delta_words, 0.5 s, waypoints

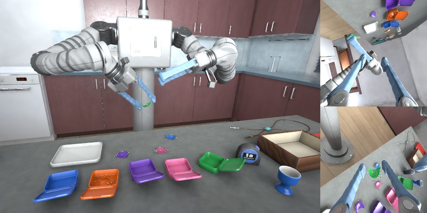R -53 209 658, 58 72 38, 81 -54 -23, 54. L 15 101 601, -90 38 -23, 6 -41 -91, 50. Camera 366, 1 33 95, 100 -3 0

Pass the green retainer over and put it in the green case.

R right 15 up 82 away 21 tipnear 23 ccw 11 tipright 18 close 5 L right 2 up 18 away 30 tipnear 9 cw 14 tipright 7
